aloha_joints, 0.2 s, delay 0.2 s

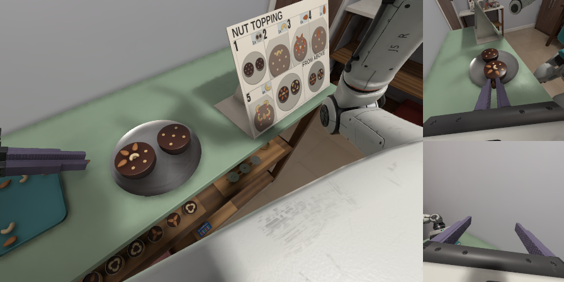R joints 52 34 5 140 -114 87 20, 447 -153 429, 79 61 -7, 61 -79 4, 128. L joints 63 63 -66 103 -58 60 -60, 454 137 93, 4 -79 -61, -100 -5 0, 14. Torso joints 303. Camera 137 -33 444, 54 -26 -80, -44 -90 0
[1.105, 1.099, -1.160, 1.804, -1.010, 1.054, -1.056, 0.11, 0.915, 0.591, 0.084, 2.440, -1.994, 1.511, 0.358, 1.00, 0.303]

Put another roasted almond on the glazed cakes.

[1.156, 1.004, -1.243, 1.891, -1.127, 0.905, -0.865, 0.09, 0.915, 0.591, 0.085, 2.440, -1.994, 1.510, 0.357, 1.00, 0.303]
